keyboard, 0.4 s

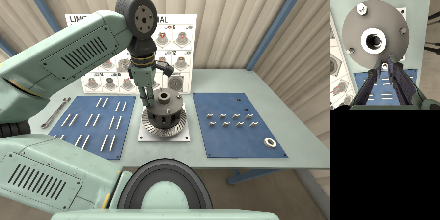R -59 297 302, 0 100 0, -9 0 -100, 16. Base. Head 0 50. Camera 459, 0 77 64, 100 0 0

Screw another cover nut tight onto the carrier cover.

> a2 s4 e48 x7
